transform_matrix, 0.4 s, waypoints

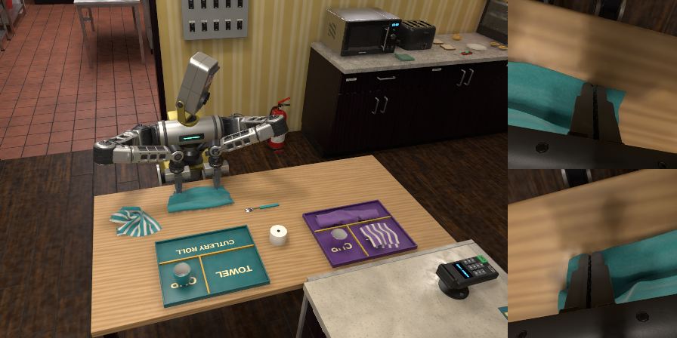R 258 -94 13, 0 0 -100, 0 100 0, 1. L 256 83 13, 0 0 -100, 0 100 0, 2. Base. Camera 1707 -229 1178, -77 26 -58, 29 95 4
right matrix: -1.000 -0.001 0.004 0.258 -0.001 1.000 0.002 -0.094 -0.004 0.002 -1.000 0.013; gripper: 0.001
left matrix: -1.000 0.001 0.004 0.256 0.001 1.000 0.004 0.083 -0.004 0.004 -1.000 0.013; gripper: 0.002
base: 0.000 0.000 0.000

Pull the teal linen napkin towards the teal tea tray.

right matrix: -1.000 -0.001 0.006 0.258 -0.001 1.000 0.001 -0.093 -0.006 0.001 -1.000 0.016; gripper: 0.003
left matrix: -1.000 0.000 0.003 0.257 0.000 1.000 0.004 0.083 -0.003 0.004 -1.000 0.016; gripper: 0.003
